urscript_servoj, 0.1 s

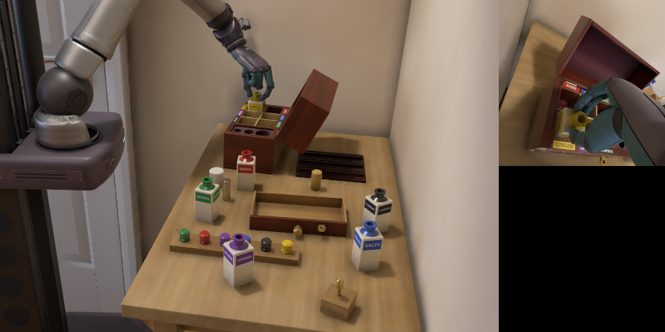R joints -41 38 17 86 -55 66 111, 479 356 146, 2 -2 -100, 87 -50 3, 28, tips 15 25 124, 23 69 125, 6 68 125, -10 41 65, -21 40 59. Torso joints 665. Base. Camera 443 -1123 667, 1 89 -45, 100 0 3
servoj([-0.7193, 0.6643, 0.2889, 1.4939, -0.9597, 1.1563, 1.9454])
rq_move(180)
set_thumb([0.015, 0.025, 0.124])
set_index([0.023, 0.069, 0.125])
set_middle([0.006, 0.068, 0.125])
set_ring([-0.010, 0.041, 0.065])
set_little([-0.021, 0.040, 0.059])
set_torso([0.665])
set_base([0.000, 0.000, 0.0000])

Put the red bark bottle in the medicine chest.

servoj([-0.7148, 0.6414, 0.2943, 1.4859, -0.9459, 1.1757, 1.9196])
rq_move(128)
set_thumb([0.015, 0.015, 0.124])
set_index([0.023, 0.079, 0.125])
set_middle([0.006, 0.079, 0.125])
set_ring([-0.010, 0.040, 0.066])
set_little([-0.021, 0.039, 0.060])
set_base([0.000, 0.000, -0.0001])
